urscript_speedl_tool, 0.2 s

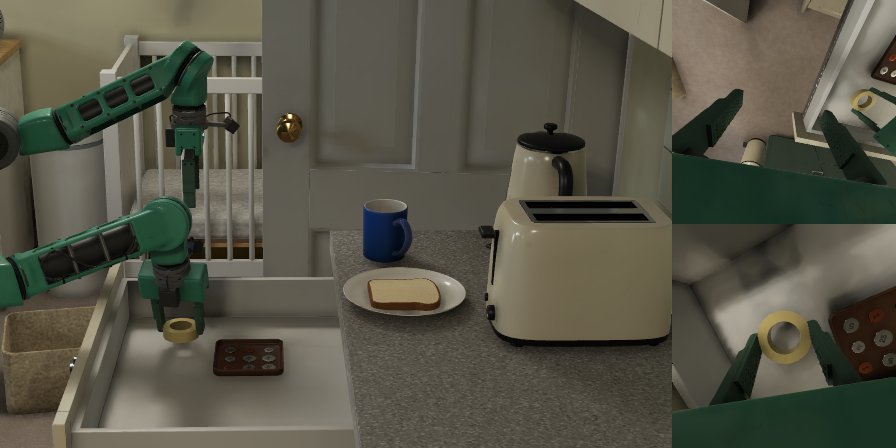R -261 847 1811, 4 94 35, 99 0 -12, 59. L -266 671 2049, 0 100 0, 5 0 -100, 104. Base. Camera 884, 1 34 94, 100 -2 0

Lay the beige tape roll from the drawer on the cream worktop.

speedl(in_tool([0.041, 0.002, -0.116, 0.00, 0.00, 0.00]), a=5) # right
rq_move(133) # right
speedl(in_tool([0.000, 0.000, 0.000, 0.00, 0.00, 0.00]), a=5) # left
rq_move(0) # left
set_base([0.000, 0.000, 0.00])
